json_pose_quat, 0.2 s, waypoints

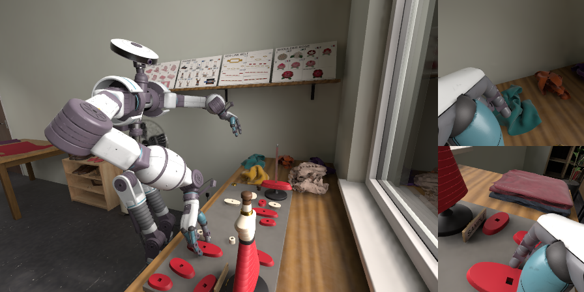R 472 -498 839, 37 -10 -92, -26 -97 0, 28, tips 22 23 153, 22 89 155, 9 54 85. L 572 244 1123, 38 -9 -92, -24 -97 0, 43, tips 22 -14 153, 22 -101 155, 9 -54 93. Base. Camera 639 -1113 1378, -14 96 -25, 99 14 -4
{"right": {"position": [0.472, -0.498, 0.839], "rotation": [0.024, 0.972, -0.127, 0.195], "gripper": 0.028, "thumb": [0.022, 0.023, 0.153], "index": [0.022, 0.089, 0.155], "middle": [0.009, 0.054, 0.085]}, "left": {"position": [0.572, 0.244, 1.123], "rotation": [0.023, 0.973, -0.120, 0.196], "gripper": 0.043, "thumb": [0.022, -0.014, 0.153], "index": [0.022, -0.101, 0.155], "middle": [0.009, -0.054, 0.093]}, "base": [0.000, 0.000, 0.000]}

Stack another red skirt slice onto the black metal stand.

{"right": {"position": [0.473, -0.499, 0.839], "rotation": [0.027, 0.972, -0.127, 0.194], "gripper": 0.013, "thumb": [0.023, 0.043, 0.150], "index": [0.024, 0.073, 0.151], "middle": [0.009, 0.054, 0.082]}, "left": {"middle": [0.009, -0.055, 0.092]}}
